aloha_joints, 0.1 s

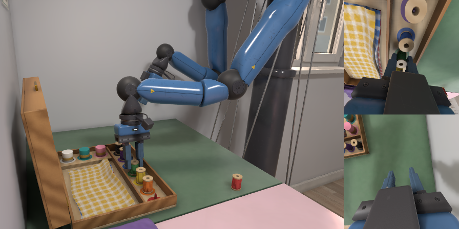R joints -2 -17 135 -1 -90 2, 409 -209 147, 46 0 -89, 0 -100 0, 38. L joints -15 25 69 -10 -97 -76, 565 123 40, 0 17 -98, -100 0 0, 26. Torso joints 706. Base. Camera 814 795 410, -46 -84 -29, -88 47 5
[-0.263, 0.428, 1.210, -0.168, -1.684, -1.323, 0.28, -0.028, -0.299, 2.349, -0.013, -1.576, 0.027, 0.41, 0.706, 0.000, 0.000, 0.000]

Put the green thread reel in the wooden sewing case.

[-0.263, 0.426, 1.210, -0.168, -1.682, -1.323, 0.43, -0.028, -0.298, 2.349, -0.013, -1.577, 0.027, 0.41, 0.706, 0.000, 0.000, 0.000]
